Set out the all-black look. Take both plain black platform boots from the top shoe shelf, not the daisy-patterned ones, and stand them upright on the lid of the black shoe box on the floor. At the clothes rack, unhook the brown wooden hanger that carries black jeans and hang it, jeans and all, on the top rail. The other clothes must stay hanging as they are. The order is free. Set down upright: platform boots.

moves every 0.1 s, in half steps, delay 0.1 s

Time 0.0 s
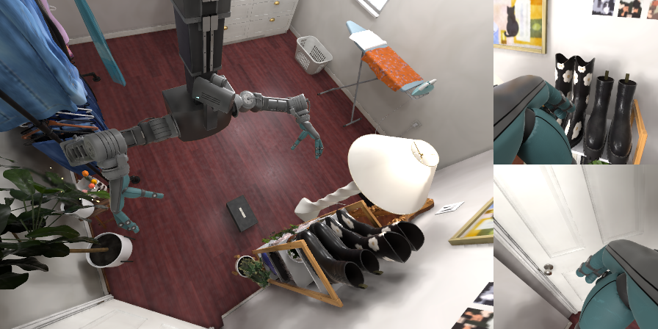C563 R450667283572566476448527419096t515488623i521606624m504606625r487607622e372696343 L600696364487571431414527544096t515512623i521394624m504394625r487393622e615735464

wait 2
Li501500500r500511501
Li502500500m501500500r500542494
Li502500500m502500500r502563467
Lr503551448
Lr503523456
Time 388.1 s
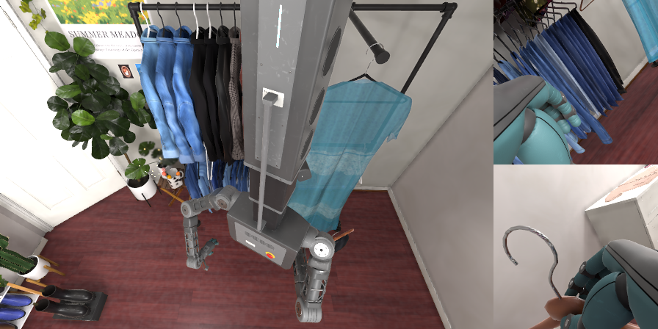C550 R620835379579544543550495414014t516532624i524561625m507560625r490543556e567815291 L438909399519593533453538420052t515487624i521420625m504420625r487419622e413807421

B505491500
B505490500
B505490500
B505490500
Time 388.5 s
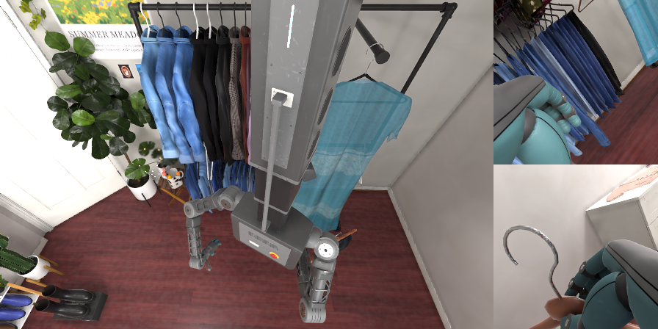C550 R624835379579544543550495414014t516532624i524561625m507560625r490543556e571815291 L442909398519593533453538420052t515487624i521420625m504420625r487419622e417807421

B505491500
B505491500
B505491500
B505492500
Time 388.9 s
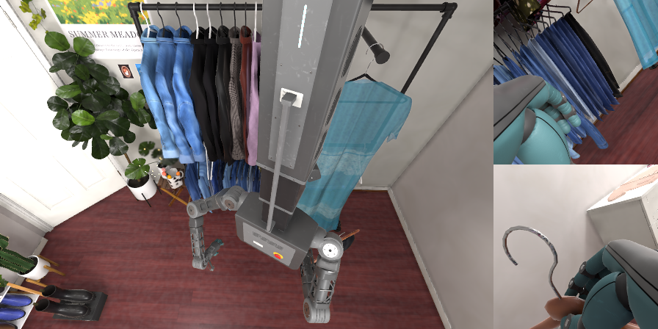C550 R629835379579544543550495414014t516532624i524561625m507560625r490543556e576815291 L447909398519593533453538420052t515487624i521420625m504420625r487419622e422807421

B504492500
B503493500
B504493500
B503494500
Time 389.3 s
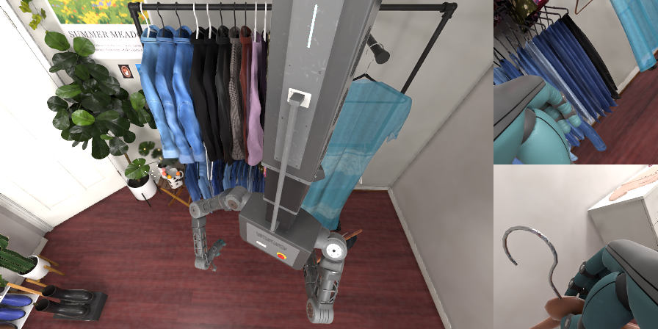C550 R633835378579544543550495414014t516532624i524561625m507560625r490543556e580815291 L451909398519593533453538420052t515487624i521420625m504420625r487419622e425807421

B503495500
B502496500
B502496500
hold
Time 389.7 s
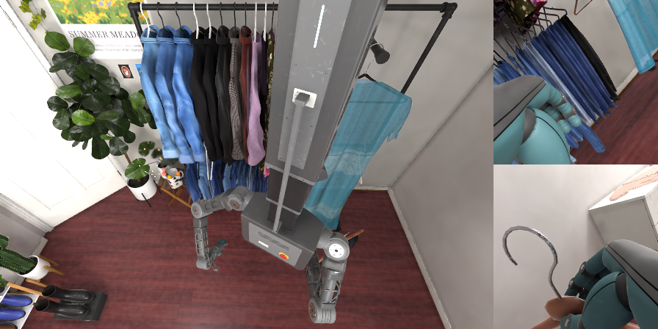C550 R635835378579544543550495414014t516532624i524561625m507560625r490543556e582815291 L453909398519593533453538420052t515487624i521420625m504420625r487419622e428807421

hold
B500499500
hold
Rt504530487
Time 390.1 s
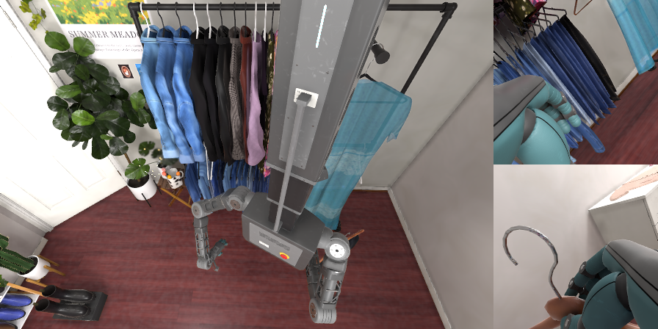C550 R636835378579544543550495414014t516532624i524561625m507560625r490543556e583815291 L454909398519593533453538420052t515487624i521420625m504420625r487419622e429807421

hold
B501499500
hold
B501498500
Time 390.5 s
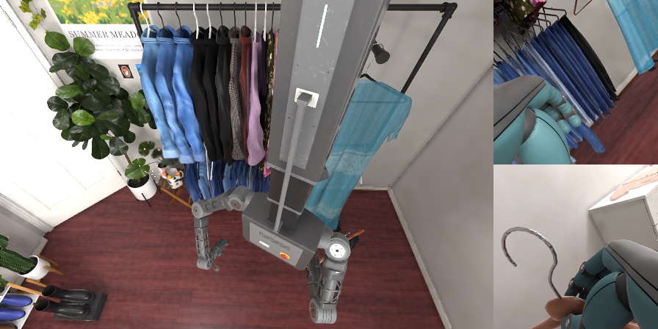C550 R636835378579544543550495414014t515532624i524561625m507560625r490543556e584815291 L454909398519593533453538420052t515487624i521420625m504420625r487419622e429807421

B501497500
B501497500
B501497500
B502497500
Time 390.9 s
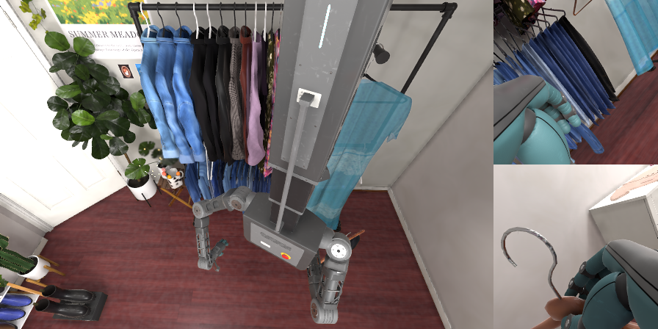C550 R638835378579544543550495414014t515532624i524561625m507560625r490543556e585815291 L456909397519593533453538420052t515487624i521420625m504420625r487419622e430807421

B502497500
B502497500
B502497500
B502496500
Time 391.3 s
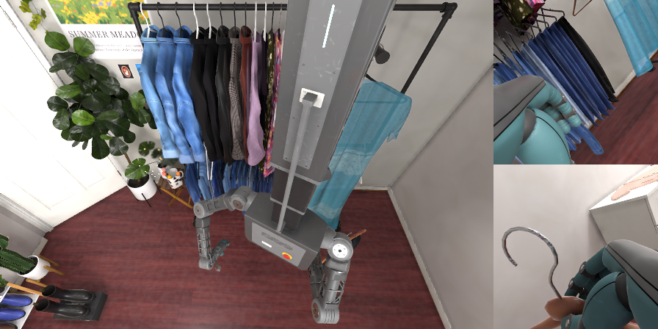C550 R639835378579544543550495414014t515532624i524561625m507560625r490543556e586815291 L457909398519593533453538420052t515487624i521420625m504420625r487419622e432807421

B502496500
B502495500
B502495500
B503496500
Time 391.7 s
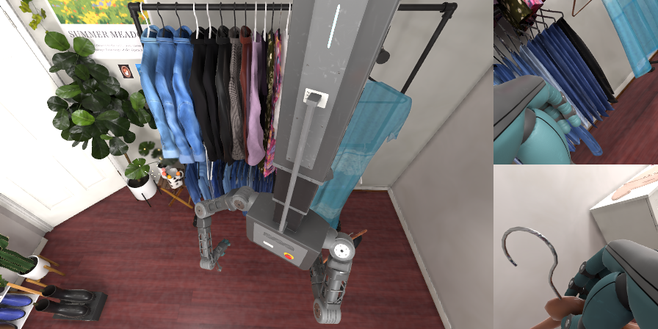C550 R641835378579544543550495414014t515532624i524561625m507560625r490543556e588815290 L459909397519593533453538420052t515487624i521420625m504420625r487419622e434807421

B503496500
B502495500
B502495500
B503495500
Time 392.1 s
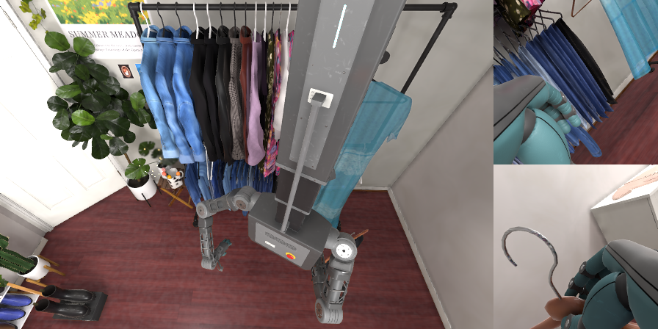C550 R643835378579544543550495414014t515532624i524561625m507560625r490543556e590815290 L461909397519593533453538420052t515487624i521420625m504420625r487419622e436807421

B503495500
B502495500
Rt506530487 B502495500
B503495500
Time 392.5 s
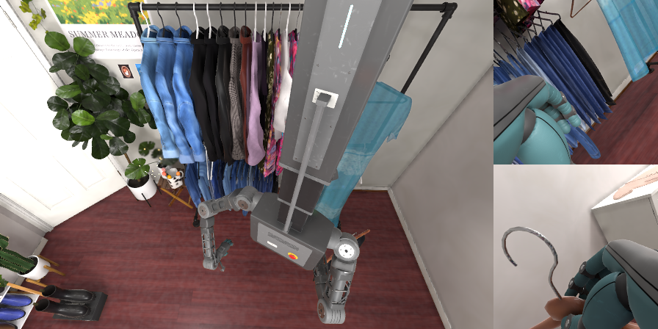C550 R645835378579544543550495414014t515532624i524561625m507560625r490543556e593815290 L464909398519592533453538420052t515487624i521420625m504420625r487419622e438807420

B503495500
B502495500
B502496500
B503496500
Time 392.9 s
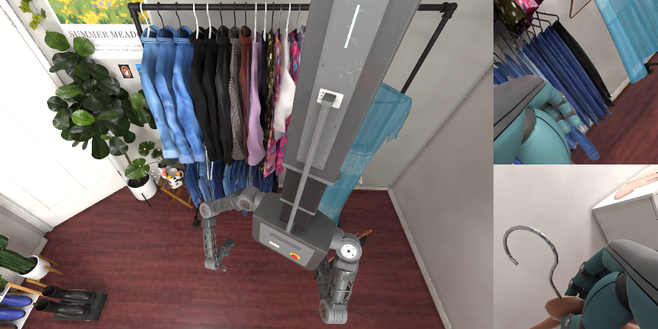C550 R648835378579544543550495414014t515532624i524561625m507560625r490543556e595815290 L466909397519593533453538420052t515487624i521420625m504420625r487419622e441807420

B503496500
B502495500
B502496500
B502496500
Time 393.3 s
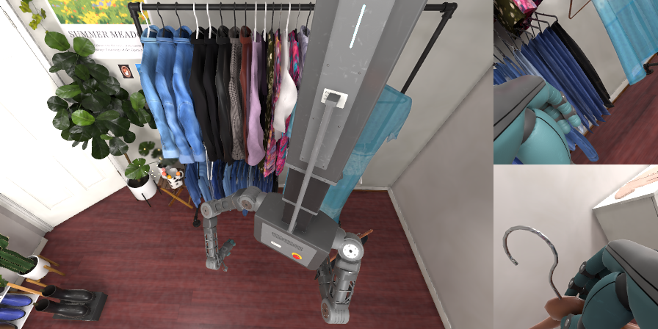C550 R650835378579544543550495414014t515532624i524561625m507560625r490543556e597815290 L468909397519593533453538420052t515487624i521420625m504420625r487419622e443807420

B502497500
B502497500
B501497500
B501497500
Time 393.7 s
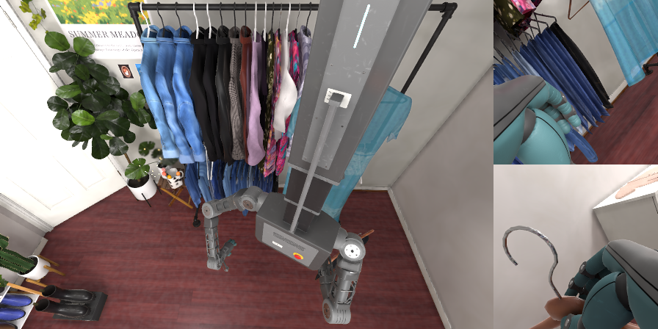C550 R652835378579544543550495414014t515532624i524561625m507560625r490543556e599815290 L470909397519593533453538420052t515487624i521420625m504420625r487419622e444807420

B501498500
B501498500
B501498500
B501498500
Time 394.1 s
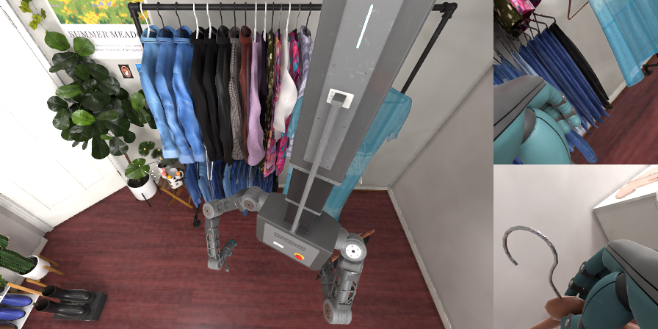C550 R653835378579544543550495414014t515532624i524561625m507560625r490543556e600815290 L471909397519593533453538420052t515487624i521420625m504420625r487419622e446807420

hold
B501499500
hold
B500499500
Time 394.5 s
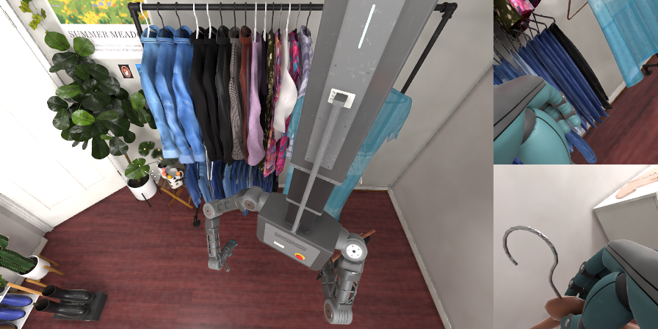C550 R653835378579544543550495414014t515532624i524561625m507560625r490543556e601815290 L471909397519593533453538420052t515487624i521420625m504420625r487419622e446807420

B504492500
B511480500
B515472500
B513474500
